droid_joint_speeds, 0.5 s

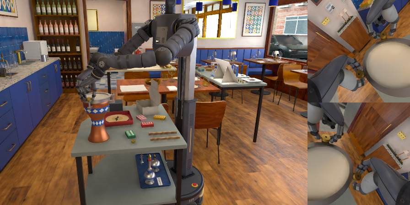R joints 44 21 -52 85 23 -71 40, 625 -96 296, 0 -1 -100, 99 13 0, 30, tips 16 24 124, 24 70 126, 6 69 125, -9 40 61, -21 39 55. L joints 63 25 -74 69 63 -47 4, 658 81 296, 0 1 -100, -78 62 1, 26, tips 16 -27 124, 24 -67 125, 6 -68 125, -10 -41 59, -22 -41 53. Torso joints 929. Base. Camera 1028 1344 666, -51 -81 -30, -85 53 0

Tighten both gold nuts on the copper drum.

[0.27, 0.13, -0.15, -0.46, 1.47, 0.38, -2.09, 0.68, 0.000, 0.000, 0.000, -0.002, 0.000, 0.000, 0.000, 0.003, 0.000, -0.001, -0.001, 0.005, -0.001, -0.001, 0.002, -0.13, -0.24, 0.09, 0.15, -1.19, -0.82, 1.99, 0.69, -0.002, 0.006, 0.000, 0.001, -0.003, 0.001, 0.000, -0.002, 0.000, 0.000, 0.000, 0.012, -0.001, 0.001, 0.007, 0.003, 0.000, 0.000, 0.000]
